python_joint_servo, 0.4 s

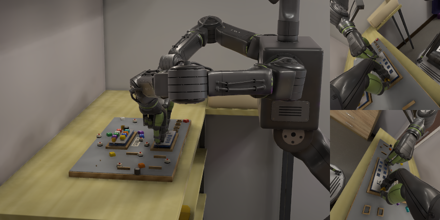R joints 107 43 -116 116 103 -36 -13, 405 -69 53, -1 -1 -100, 23 97 -1, 5, tips 16 38 123, 23 59 125, 6 58 124, -10 43 56, -22 42 51. L joints 98 43 -105 107 118 -50 -45, 407 71 54, 0 0 -100, 12 99 0, 5, tips 16 -36 124, 24 -56 125, 6 -56 125, -10 -41 58, -21 -40 53. Torso joints 341. Base. Camera 175 1693 581, 13 -96 -26, -99 -13 0
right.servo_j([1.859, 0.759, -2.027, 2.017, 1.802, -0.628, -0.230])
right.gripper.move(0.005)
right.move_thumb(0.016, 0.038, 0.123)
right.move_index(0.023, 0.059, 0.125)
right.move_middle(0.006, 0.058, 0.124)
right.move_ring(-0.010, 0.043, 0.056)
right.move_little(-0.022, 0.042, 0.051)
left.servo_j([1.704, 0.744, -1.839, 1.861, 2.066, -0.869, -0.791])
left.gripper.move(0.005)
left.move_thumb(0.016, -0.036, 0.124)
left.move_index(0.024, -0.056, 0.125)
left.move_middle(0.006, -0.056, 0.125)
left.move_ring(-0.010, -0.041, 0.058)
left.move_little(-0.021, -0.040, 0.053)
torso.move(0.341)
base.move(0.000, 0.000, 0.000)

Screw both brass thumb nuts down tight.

right.servo_j([1.948, 0.732, -2.111, 2.191, 1.168, -0.666, 0.806])
right.gripper.move(0.000)
right.move_thumb(0.017, 0.045, 0.121)
right.move_index(0.022, 0.056, 0.124)
right.move_middle(0.006, 0.055, 0.123)
left.servo_j([1.632, 0.622, -1.743, 1.653, 2.238, -1.195, -1.298])
left.gripper.move(0.000)
left.move_thumb(0.016, -0.044, 0.122)
left.move_index(0.023, -0.053, 0.124)
left.move_middle(0.006, -0.053, 0.124)
left.move_ring(-0.011, -0.042, 0.056)
left.move_little(-0.021, -0.041, 0.052)
torso.move(0.339)
